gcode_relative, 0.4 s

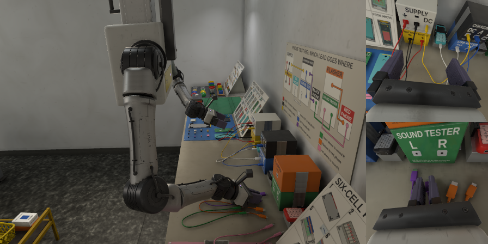R 415 -167 23, 87 21 -44, 23 -97 0, 11. L 325 277 168, 90 -1 -43, -1 -100 0, 94. Base. Camera 219 -995 681, -8 93 -37, 100 6 -6

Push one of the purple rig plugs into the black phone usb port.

T1 G91 G1 X-1.3 Y4.3 Z9.9 A-0.1 B0.1 C-0.5 S0.0
